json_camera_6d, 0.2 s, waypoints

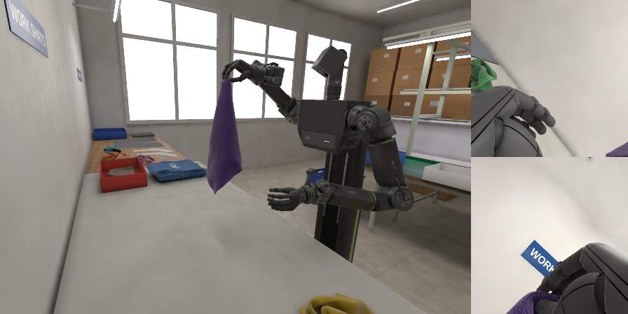R -25 -263 774, -74 64 -21, -50 -73 -45, 1, tips 12 37 102, 19 50 106, 4 50 106, -10 43 102, -23 45 92. L 122 124 773, -98 -8 20, 21 -23 95, 50, tips 13 -8 105, 18 -70 105, 3 -71 105, -11 -71 102, -23 -73 92. Base. Camera 514, 3 -97 -24
{"right": {"position": [-0.025, -0.263, 0.774], "rotation": [0.448, 0.227, -0.864, -0.504, -0.734, -0.454], "gripper": 0.001, "thumb": [0.012, 0.037, 0.102], "index": [0.019, 0.050, 0.106], "middle": [0.004, 0.050, 0.106], "ring": [-0.010, 0.043, 0.102], "little": [-0.023, 0.045, 0.092]}, "left": {"position": [0.122, 0.124, 0.773], "rotation": [0.025, -0.970, -0.241, 0.214, -0.230, 0.949], "gripper": 0.050, "thumb": [0.013, -0.008, 0.105], "index": [0.018, -0.070, 0.105], "middle": [0.003, -0.071, 0.105], "ring": [-0.011, -0.071, 0.102], "little": [-0.023, -0.073, 0.092]}, "base": [0.000, 0.000, 0.000]}

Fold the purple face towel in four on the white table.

{"right": {"position": [-0.025, -0.263, 0.774], "rotation": [0.450, 0.225, -0.864, -0.506, -0.733, -0.455], "gripper": 0.000, "thumb": [0.015, 0.051, 0.096], "index": [0.017, 0.037, 0.101], "middle": [0.004, 0.042, 0.102], "ring": [-0.010, 0.044, 0.102], "little": [-0.023, 0.045, 0.092]}, "left": {"position": [0.122, 0.124, 0.773], "rotation": [0.020, -0.971, -0.237, 0.211, -0.228, 0.951], "gripper": 0.050, "thumb": [0.013, -0.009, 0.105], "index": [0.018, -0.071, 0.105], "middle": [0.003, -0.071, 0.105], "ring": [-0.011, -0.071, 0.102], "little": [-0.023, -0.073, 0.092]}, "base": [0.000, 0.000, 0.000]}
